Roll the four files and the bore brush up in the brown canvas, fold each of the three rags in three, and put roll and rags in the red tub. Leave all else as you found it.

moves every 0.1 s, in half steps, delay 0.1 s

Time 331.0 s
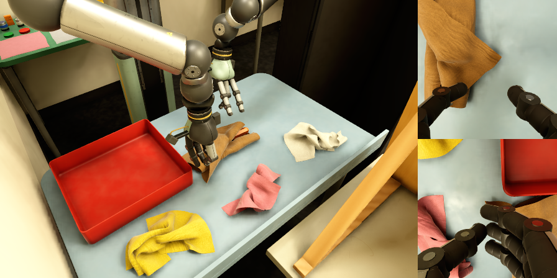C544 R497646383505600493440509580000t500491644i523502646m500505647r477503646e427540384 L504642444487597482441508581044t500532645i523399631m500470647r477398629e567564509

L572492493499498504500
L570498489498498503500
L570506484
L570514481498500503500e514484514
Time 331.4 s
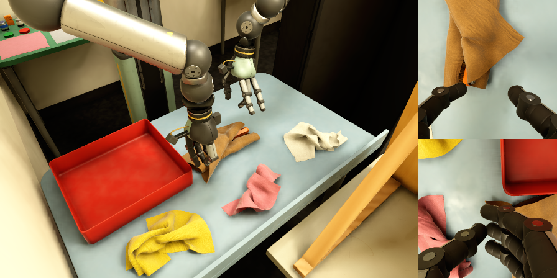C544 R497646383505600493440509580000t500491644i523502646m500505647r477503646e427540384 L522640442485597480439507579045t500532645i523399631m500470647r477397629e573559517

L569520479e512486510
L561522480496500502500e507492504
L542518484
L524512492
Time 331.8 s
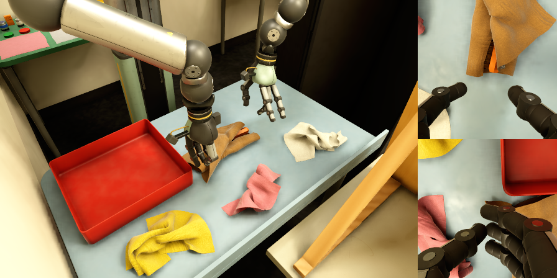C544 R497646383505600493440509580000t500491644i523502646m500505647r477503646e427540384 L537644437482596479439506579045t500532645i523399631m500470647r477397629e576557520

hold
L500498500
L499498502
hold
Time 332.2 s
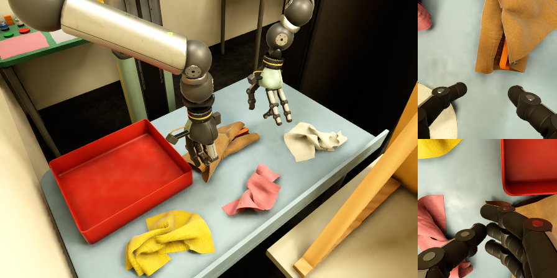C544 R497646383505600493440509580000t500491644i523502646m500505647r477503646e427540384 L540646436482596478439507579045t500532645i523399631m500470647r477397629e576557520

Le493510500
Le483528508
Le473542511
Le469546511
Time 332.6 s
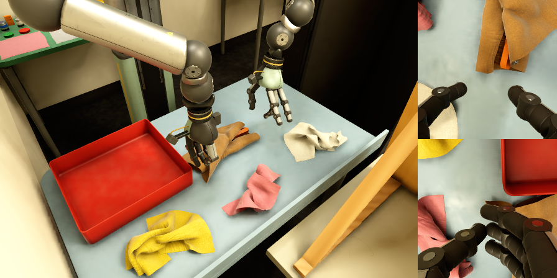C544 R497646383505600493440509580000t500491644i523502646m500505647r477503646e427540384 L540646436482596478439507579045t500532645i523399631m500470647r477397629e574559521

Le467546507
L497500501500500500500e465546506
L497498501e462544503
Le458542501
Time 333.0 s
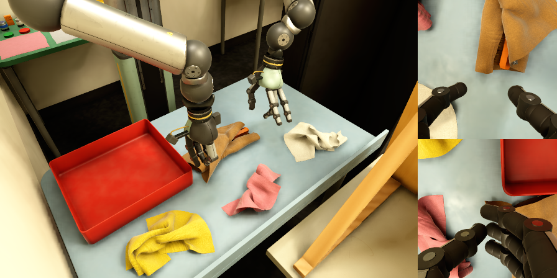C544 R497646383505600493440509580000t500491644i523502646m500505647r477503646e427540384 L540646436482596478439507579045t500532645i523399631m500470647r477397629e567569524

Le456540497
Le455540496
Le457534493
hold
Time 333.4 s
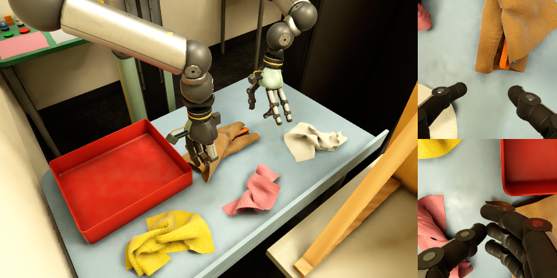C544 R497646383505600493440509580000t500491644i523502646m500505647r477503646e427540384 L540646436482596478439507579045t500532645i523399631m500470647r477397629e558578524

L499500502
hold
L499498502
hold
hold
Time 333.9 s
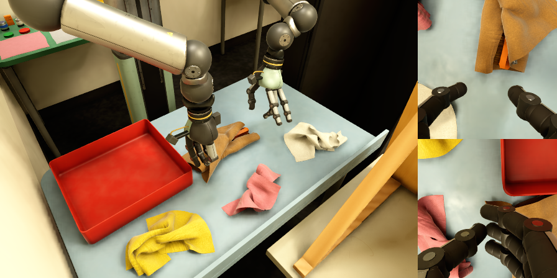C544 R497646383505600493440509580000t500491644i523502646m500505647r477503646e427540384 L540646436482596478439507579045t500532645i523399631m500470647r477397629e555580524

R498498506t500495500i500507501m500503500r500506501
R498500513502500501500t500484501i500519502m500512500r500519502
R497500522505500503500t500477501i500527501m500525500r500526501
R498500528505500503500t500479500i500520500m500520500r500520500
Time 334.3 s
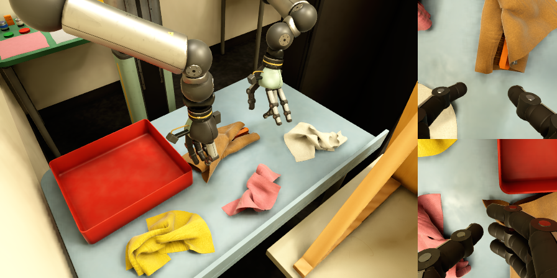C544 R497646385505600494440507580011t500483645i523513647m500512647r477513647e428540384 L540646436482596478439507579045t500532645i523399631m500470647r477397629e555580524

R499500531505500503500i500516499m500517499r500515499
R499500531506500506500
R498500525506500506500i500505500
R498500518
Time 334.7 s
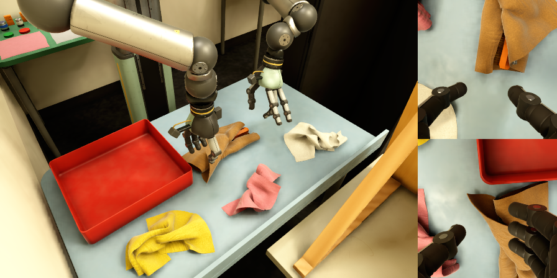C544 R497646391501600498440502580047t500466645i523532646m500531646r477532647e430541385 L540646436482596478439507579045t500532645i523399631m500470647r477397629e555580524

R496500509
hold
hold
R499498502
hold
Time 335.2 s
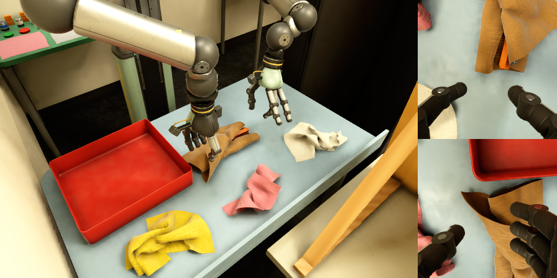C544 R496647393500600499440501580049t500465645i523533647m500533646r477533647e431541385 L540646436482596478439507579045t500532645i523399631m500470647r477397629e555580524

hold
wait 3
L501510503496500499500
L503522502489498498500
L505536503483498496500
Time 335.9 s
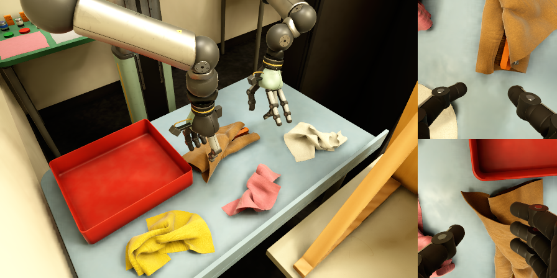C544 R496647393500600499440501580049t500465645i523533647m500533646r477533647e431541385 L540647436483595476439509579045t500532645i523399631m500470647r477397629e555581525

L508546503480498494500
L508548503482498495500
L507544500486498496500
L501538496
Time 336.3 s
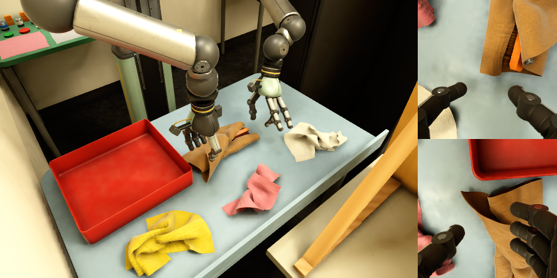C544 R496646393500600499440501580049t500465645i523533647m500533646r477533647e431541385 L542657436486592464438520576045t500532645i523399631m500470647r477397629e551583536

L494534494
L488530492
L487526491
L487518491
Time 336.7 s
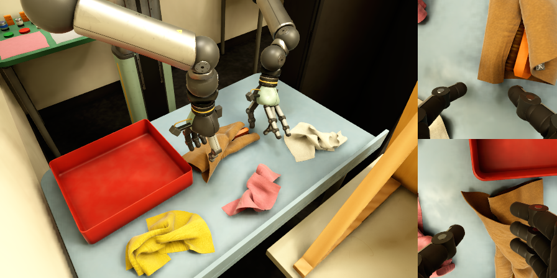C544 R496647393500600499440501580049t500465645i523533647m500533646r477533647e431541385 L541665434487592463438522575045t500532645i523399631m500470647r477397629e549585537

L491510489
L496504488
L503498485499500497500
L507496483502500497500
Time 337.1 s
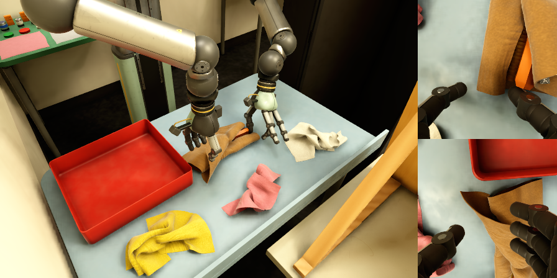C544 R496646393500600499440501580049t500465645i523533647m500533646r477533647e431541385 L540667432487592462438522575045t500532645i523399631m500470647r477397629e547586534

L509494479503500495500
L506486480506500492500
L499478483508500488500
L496474481508500488500e504494462
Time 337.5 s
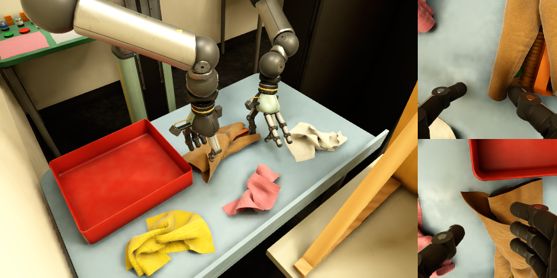C544 R496647393500600499440501580049t500465645i523533647m500533646r477533647e431541385 L542665427491593466439523576045t500532645i523399631m500470647r477397629e547586529

L494478479508500488500
L494486477508500491500
L492492476507500493500
L492496476504500493500
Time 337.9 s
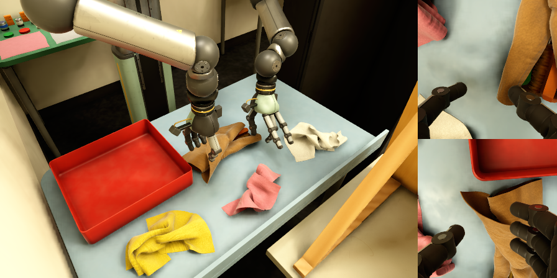C544 R496646393500600499440501580049t500465645i523533647m500533646r477533647e431541385 L541662422498596471441522577045t500532645i523399631m500470647r477397629e547585521

L492496473503500495500
L493498474503500495500
L496498473502500497500
L501502477
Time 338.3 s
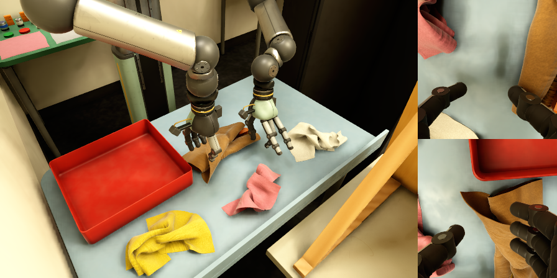C544 R496646393500600499440501580049t500465645i523533647m500533646r477533647e431541385 L540662416502596474442523578045t500532645i523399631m500470647r477397629e545585514

L504506476
L504514479
L504516479
L505514484
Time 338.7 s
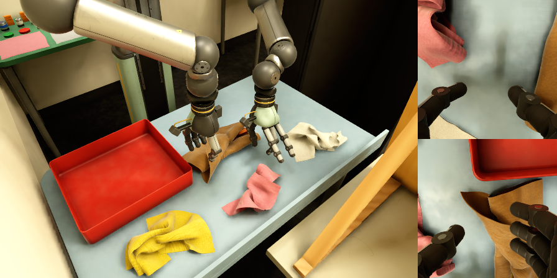C544 R496647393500600499440501580049t500465645i523533647m500533646r477533647e431541385 L541664411502597474442522578045t500532645i523399631m500470647r477397629e544583508

L504510491
L501504496
hold
hold
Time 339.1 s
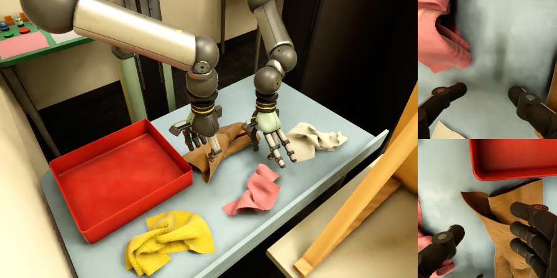C544 R496646393500600499440501580049t500465645i523533647m500533646r477533647e431541385 L542666409502597474442522578045t500532645i523399631m500470647r477397629e544582505

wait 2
R495502504504502501500t500496500i500504500m500504500r500504500 L501490506499500502500
R488508507509504501500t500493500i500507500m500507500r500507500 L501478510499500504500
R482512509511506502500t500490500i500510500m500510500r500510500 L503468517499502509500
R480516513515508503500t500488500i500511500m500511500r500511500 L505462522498502511500
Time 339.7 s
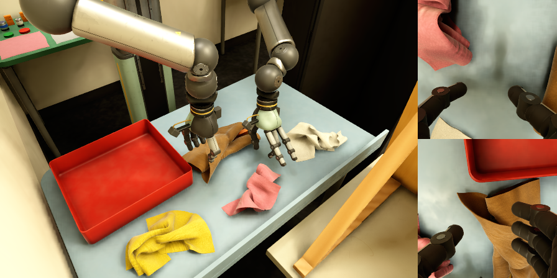C544 R495647393500600502441498581055t500463645i523536647m500536646r477536647e430542385 L542664410501596474441522578045t500532645i523399631m500470647r477397629e544583506

R480518513517508504500t500488500i500512500m500512500r500512500 L506468528497500512500
R482516512515508503500t500487500i500512500m500512500r500512500 L505476529498500513500
R487514513514508504500t500489500i500510500m500510500r500510500 L506486535497502512500
R490512512514506504500 L507496540497502512500
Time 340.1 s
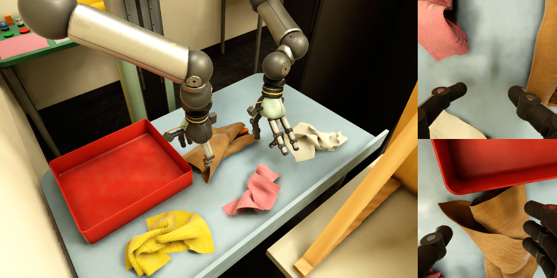C544 R491651396498599514446487583081t500450645i523550647m500549647r477549647e428545386 L543657415492596472440518578045t500532645i523399631m500470647r477397629e546583511

R491510513514506504500 L506502549496502514500
R491508511514506504500 L508504553496502514500
R491508511514504504500 L507506555494502513500e516500552
R492508509511504505500 L506506549494500513500
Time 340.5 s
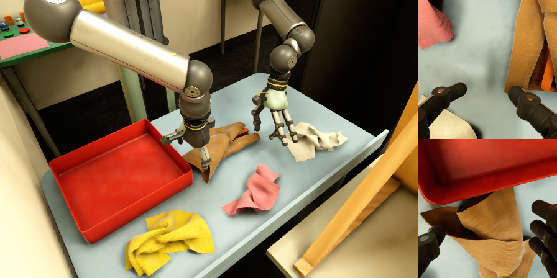C544 R489654398495597524451476584094t500443645i523555647m500555647r477555647e429547387 L544658425483594469440515578045t500532645i523399631m500470647r477397629e548584521

R494510508508504503500 L503506538496500509500
R497512505504502501500 L501508527497502508500
R497514501502500501500 L499512512498502506500
R501518498 L494518501
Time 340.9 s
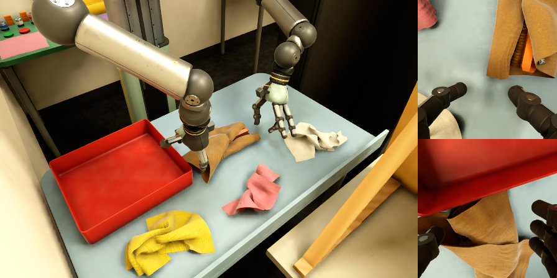C544 R488656400494595531454470583094t500443645i523555647m500555647r477555647e431549389 L545659433476591466439513578045t500532645i523399631m500470647r477397629e550584530

R504520498 L491522496501500503500
R506520499 L489526495
R506520499 L490524493
R507518500 L489518495500500500500
